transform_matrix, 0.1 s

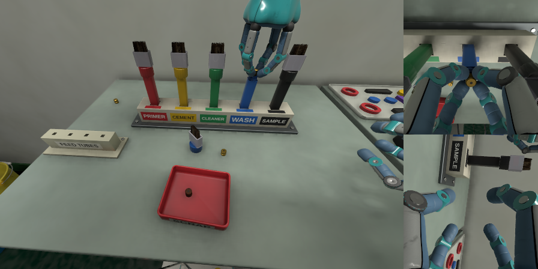R 357 -216 108, 78 56 -27, 56 -46 69, 49, tips 0 -31 123, 32 0 123, 0 32 123, -31 0 123. L 476 -24 145, 1 1 -100, 81 -59 0, 10, tips 0 12 123, 12 0 123, 0 -12 122, -13 0 123. Base. Head 12 46. Camera 154 17 269, 68 15 -72, 22 -98 0
right matrix: -0.261 0.564 0.783 0.357 0.692 -0.456 0.559 -0.216 0.672 0.689 -0.271 0.108; gripper: 0.049; thumb: 0.000 -0.031 0.123; index: 0.032 0.000 0.123; middle: 0.000 0.032 0.123; ring: -0.031 0.000 0.123
left matrix: 0.589 0.808 0.005 0.476 0.808 -0.589 0.014 -0.024 0.014 -0.004 -1.000 0.145; gripper: 0.010; thumb: 0.000 0.012 0.123; index: 0.012 0.000 0.123; middle: 0.000 -0.012 0.122; ring: -0.013 0.000 0.123
base: 0.000 0.000 0.000
head: 0.218 0.802

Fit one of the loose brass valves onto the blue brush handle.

right matrix: -0.261 0.564 0.783 0.357 0.692 -0.456 0.559 -0.216 0.672 0.689 -0.272 0.108
left matrix: 0.589 0.808 0.005 0.477 0.808 -0.589 0.013 -0.024 0.014 -0.003 -1.000 0.144; gripper: 0.030; thumb: 0.000 0.025 0.123; index: 0.024 0.000 0.123; middle: 0.000 -0.027 0.123; ring: -0.025 0.000 0.123
